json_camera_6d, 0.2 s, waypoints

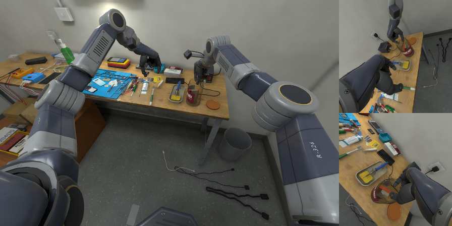R 146 -173 701, -1 72 70, -10 -69 71, 8, tips 15 30 124, 16 63 125, 6 43 70, -10 40 62, -22 40 56. L -84 -191 621, 0 69 73, -89 34 -31, 30, tips 15 -16 124, 15 -78 126, 7 -44 74, -10 -40 66, -21 -39 60. Camera 547, 0 -69 -73
{"right": {"position": [0.146, -0.173, 0.701], "rotation": [-0.995, 0.058, -0.080, -0.098, -0.693, 0.714], "gripper": 0.008, "thumb": [0.015, 0.030, 0.124], "index": [0.016, 0.063, 0.125], "middle": [0.006, 0.043, 0.070], "ring": [-0.010, 0.040, 0.062], "little": [-0.022, 0.040, 0.056]}, "left": {"position": [-0.084, -0.191, 0.621], "rotation": [0.461, 0.643, -0.611, -0.887, 0.338, -0.314], "gripper": 0.030, "thumb": [0.015, -0.016, 0.124], "index": [0.015, -0.078, 0.126], "middle": [0.007, -0.044, 0.074], "ring": [-0.010, -0.040, 0.066], "little": [-0.021, -0.039, 0.060]}}

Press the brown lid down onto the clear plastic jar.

{"right": {"position": [0.146, -0.189, 0.682], "rotation": [-0.995, 0.056, -0.083, -0.098, -0.723, 0.684], "gripper": 0.008, "thumb": [0.015, 0.031, 0.124], "index": [0.015, 0.062, 0.125], "middle": [0.006, 0.043, 0.072], "ring": [-0.010, 0.040, 0.064], "little": [-0.021, 0.039, 0.059]}, "left": {"position": [-0.083, -0.191, 0.621], "rotation": [0.461, 0.643, -0.611, -0.887, 0.338, -0.314], "gripper": 0.030, "thumb": [0.015, -0.015, 0.124], "index": [0.015, -0.078, 0.125], "middle": [0.007, -0.044, 0.074], "ring": [-0.010, -0.040, 0.066], "little": [-0.021, -0.039, 0.060]}}
